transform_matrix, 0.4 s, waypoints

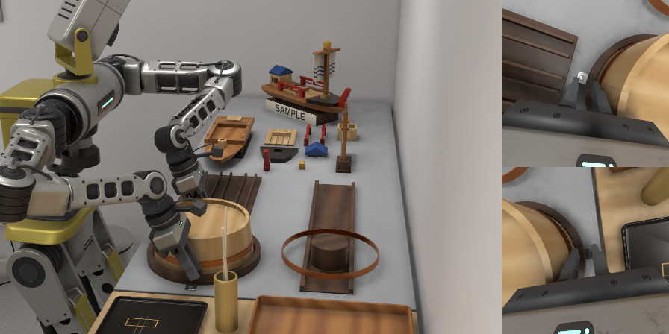R 377 -285 40, 41 7 -91, 8 -100 -4, 24. L 353 -19 40, 41 1 -91, 10 -99 3, 24. Base. Camera 705 -1605 811, -14 92 -37, 99 15 -1
right matrix: 0.909 0.083 0.409 0.377 0.059 -0.996 0.071 -0.285 0.413 -0.040 -0.910 0.040; gripper: 0.024
left matrix: 0.909 0.100 0.405 0.353 0.104 -0.994 0.012 -0.019 0.404 0.031 -0.914 0.040; gripper: 0.024
base: 0.000 0.000 0.000

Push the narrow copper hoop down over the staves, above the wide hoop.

right matrix: 0.912 0.090 0.401 0.378 0.063 -0.995 0.079 -0.296 0.406 -0.046 -0.913 0.050; gripper: 0.025
left matrix: 0.911 0.094 0.402 0.353 0.102 -0.995 0.003 -0.008 0.401 0.038 -0.915 0.057; gripper: 0.025
